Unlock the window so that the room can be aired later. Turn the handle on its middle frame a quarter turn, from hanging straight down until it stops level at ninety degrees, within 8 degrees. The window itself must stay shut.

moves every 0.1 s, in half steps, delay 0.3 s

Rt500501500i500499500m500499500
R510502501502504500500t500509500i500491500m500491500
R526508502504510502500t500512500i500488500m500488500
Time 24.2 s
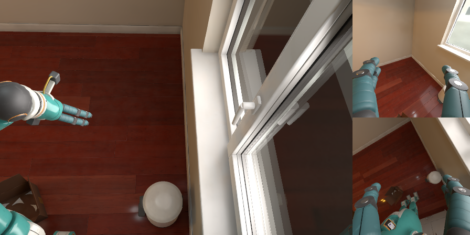C563 R434661337502590543593514466126t500425646i512574647m488574647e374649291 L278672326548530582586500450126t500575645i512426647m488426647e209717277

R544514502508518501500t500511500i500489500m500489500
R558518503512524503500i500499500m500499500
R567518504512528503500t500507502i500494501m500494501
R573520506514532503500t500497500i500497500m500497500
R575522507514532503500t500500499i500497499m500497499
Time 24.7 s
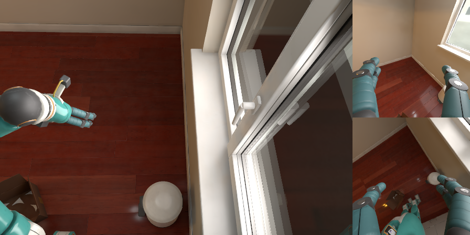C563 R443663337506588548588518456106t500438646i512562647m488562647e377649293 L278672326548530582586500450126t500575645i512426647m488426647e209717277

R577522505514532503500t500501498i500499499m500499499
R575522506514532503500t500509501i500494501m500494501
R573522506516532503500t500524501i500482501m500482501
R573522506516532503500t500505500i500495500m500495500
R573520506514532503500t500493499i500506499m500506499
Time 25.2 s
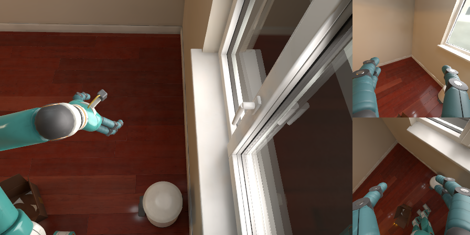C563 R462668339518582555573527437101t500440646i512558647m488558647e382650298 L278672327548530582586500450126t500575645i512426647m488426647e209717277

R573522508514532503500
R571522508514532503500t500492499
R569522506514532503500
R567522506514532503500
R565522506516532503500
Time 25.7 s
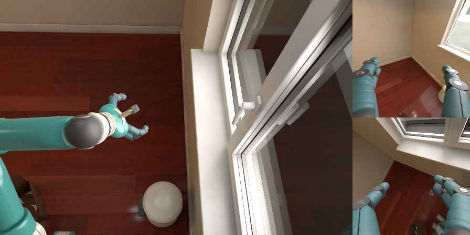C563 R484675341534574558547540422098t500442646i512557647m488557647e393654307 L278672326548530582586500450126t500575645i512426647m488426647e209717277

R565522506516532501500
R565522506514534503500
R563522509514532503500
R561522509514532503500e528520520
R559520507514532503500e526522520
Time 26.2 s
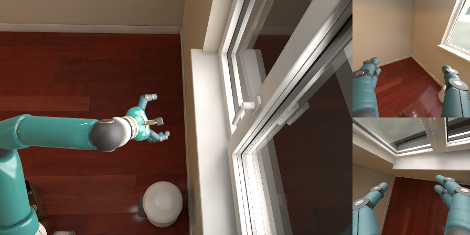C563 R503681342550567555521552417100t500441646i512558647m488558647e401659314 L278672326548530582586500450126t500575645i512426647m488426647e209717277

R557520505516532503500
R555522507514532503500
R553520507514532503500
R551520508514532503500
R549520506514532503500
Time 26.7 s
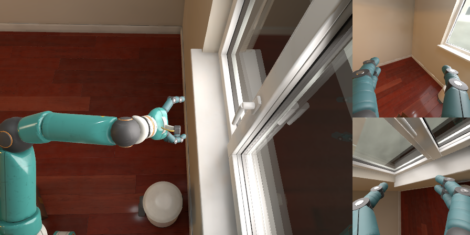C563 R519686344563562547494564423100t500441646i512558647m488558647e409666320 L278672326548530582586500450126t500575645i512426647m488426647e209717277

R547520508514532503500
R545520508516532503500
R543520508516532503500
R541520506514532503500
R537520507514532503500
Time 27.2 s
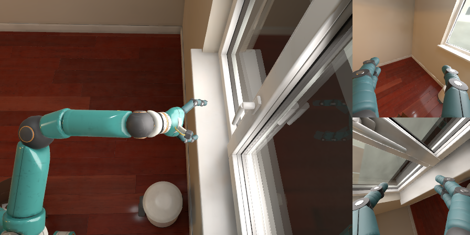C563 R533692345574558534471573438100t500441646i512558647m488558647e417676326 L278672326548530582586500450126t500575645i512426647m488426647e209717277

R533518507514530503500
R529516506512528503500
R522514504510524501500
R514512503508518501500
R508506501506510501500
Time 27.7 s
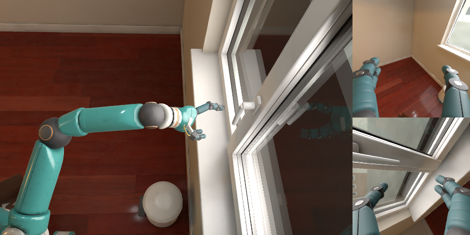C563 R543697347580557519454579459100t500441646i512558647m488558647e425687329 L278672327548530582586500450126t500575645i512426647m488426647e209717277

R504502500502504500500
R500500500
hold
hold
R506504501
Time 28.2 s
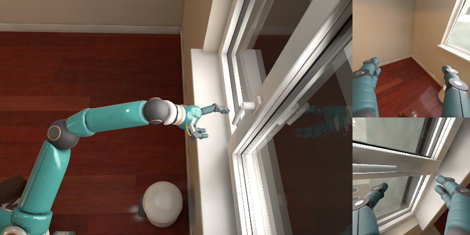C563 R545698347581557514450580467100t500441646i512558647m488558647e428690330 L278672326548530582586500450126t500575645i512426647m488426647e209717277

R516510503
R528518504
R534524503
R536526503
R534522503
R526518500
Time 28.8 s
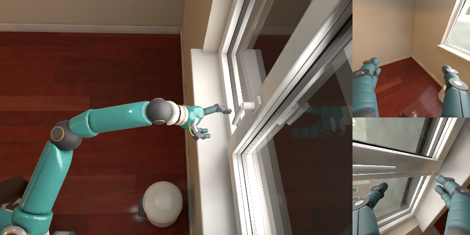C563 R549701347581557514450580467100t500441646i512558647m488558647e432692329 L278672326548530582586500450126t500575645i512426647m488426647e209717277

R518512494
R509506487
R502502482496500500500
R500500474490500501500
R501498468486500499500
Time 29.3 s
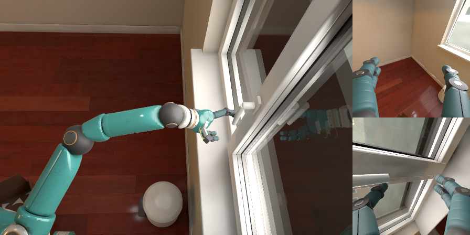C563 R557706347581557514450580467100t500441646i512558647m488558647e438694327 L278672326548530582586500450126t500575645i512426647m488426647e209717277

R504496459482500498500
R505494445478502498500
R506488431476504498500
R509484419478506498500t500506501
R510478411482508498500t500509502
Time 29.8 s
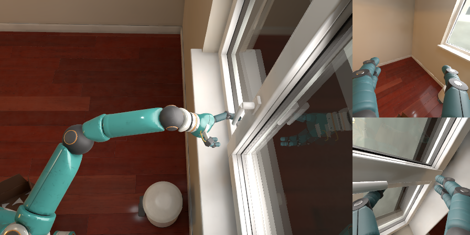C563 R556706342581558508452575454103t500437645i512558647m488558647e438694328 L278672327548530582586500450126t500575645i512426647m488426647e209717277

R510472409484510497500t500510502
R510468413486510495500t500509502
R509464417486510495500t500508501
R507458419486510495500
R507454421486510495500t500507501
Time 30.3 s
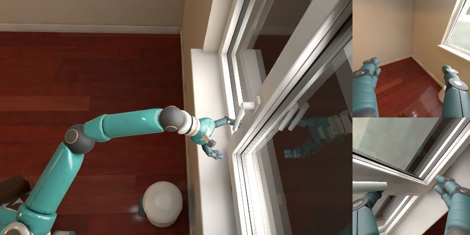C563 R557704331582557493453559434102t500439645i512558647m488558647e439695327 L278672327548530582586500450126t500575645i512426647m488426647e209717277

R507450423486510495500
R506448427486508495500t500504501
R506446433488508495500
R505442437487508493500t500502500
R505438439485508493500t500501500
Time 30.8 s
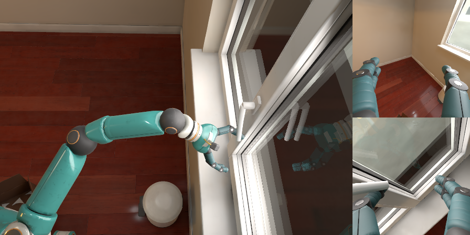C563 R558696319582553479453542422097t500444646i512558647m488558647e441695326 L279672327548530582586500450126t500575645i512426647m488426647e209717277

R505436443485508493500
R506434449485508493500t500499500
R506432455485508493500t500498500
R506432459487508493500
R505432465487508493500t500496499
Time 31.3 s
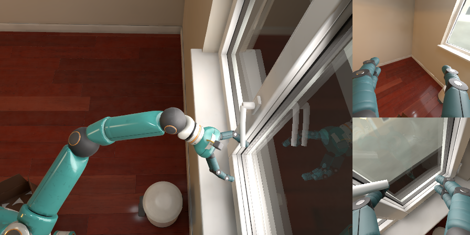C563 R558686310583545468454523414096t500445646i512558647m488558647e443694324 L279672327548530582586500450126t500575645i512426647m488426647e209717277

R505434469489506493500t500496499
R506438475491506493500t500495499
R504444480495508492500
R505452484499508494500t500495499
R505460488503508494500
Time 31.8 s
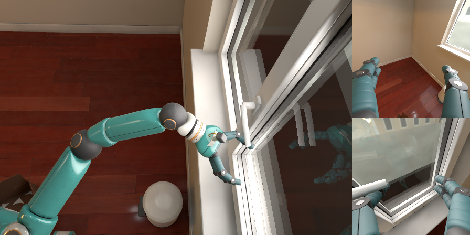C563 R558674305584535459455503411097t500443646i512558647m488558647e446692322 L278672327548530582586500450126t500575645i512426647m488426647e209717277

hold
R500500496504500500500i500499500m500499500
hold
Rt500497500
Rt500499500
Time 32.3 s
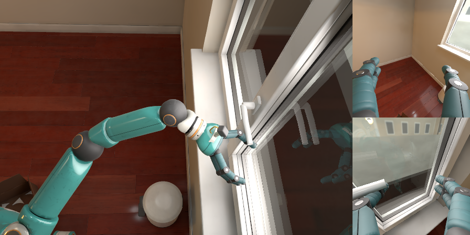C563 R559670304585530456456493411099t500442645i512558647m488558647e445692322 L278672327548530582586500450126t500575645i512426647m488426647e209717277

Rt500501501
R500500498t500493500i500507500m500507500
R500508498t500483499i500516500m500516500
R498514498i500513500m500513500
R496516500i500509499m500509499
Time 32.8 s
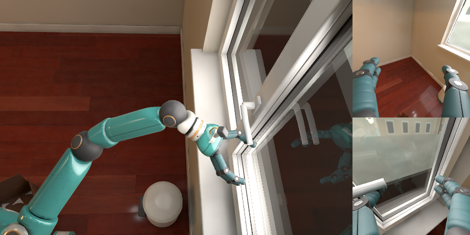C563 R558670304584531456456494410101t500439645i512557647m488557647e446692322 L278672327548530582586500450126t500575645i512426647m488426647e209717277

R488510503t500499501i500503500m500503500
R474502504
R455496508t500502501
R435490514
R421486517
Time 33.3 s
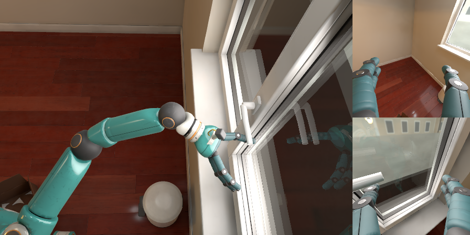C563 R557674305584532456455495411126t500423645i512574646m488574646e443694325 L278672327548530582586500450126t500575645i512426647m488426647e209717277

R415484517
R421486515
R439490511
R460492505
R482494502
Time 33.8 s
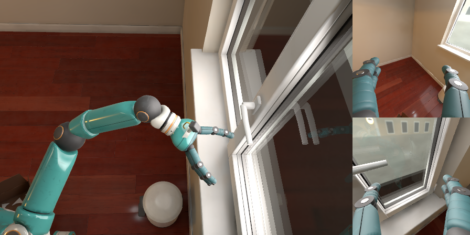C563 R537671309584531457456496410126t500425646i512574647m488574647e425696333 L278672327548530582586500450126t500575645i512426647m488426647e209717277

R496498500
hold
hold
hold
hold
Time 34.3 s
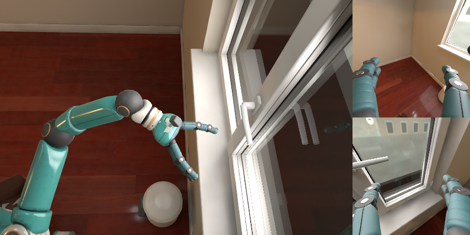C563 R530669311584532456455496411126t500425646i512574647m488574647e421696334 L278672327548530582586500450126t500575645i512426647m488426647e209717277

hold
hold
hold
hold
hold
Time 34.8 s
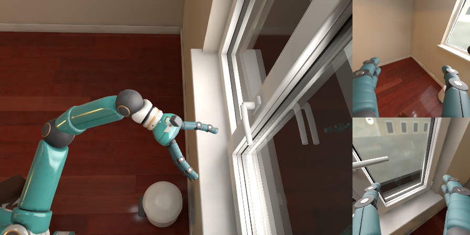C563 R530670311584532456455496411126t500425646i512574647m488574647e421696334 L278672327548530582586500450126t500575645i512426647m488426647e209717277

hold
hold
hold
hold
hold
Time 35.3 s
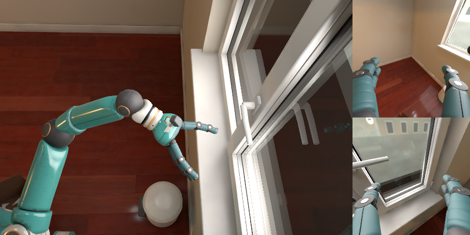C563 R530669311584532456455496411126t500425646i512574647m488574647e421696334 L278672327548530582586500450126t500575645i512426647m488426647e209717277

hold
hold
hold
hold
hold
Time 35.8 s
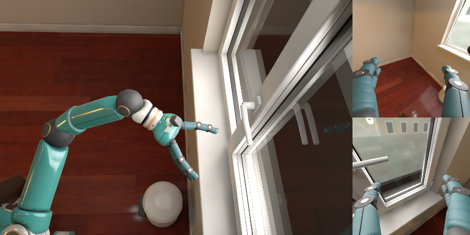C563 R530669311584532456455496411126t500425646i512574647m488574647e421696334 L278672327548530582586500450126t500575645i512426647m488426647e209717277

done
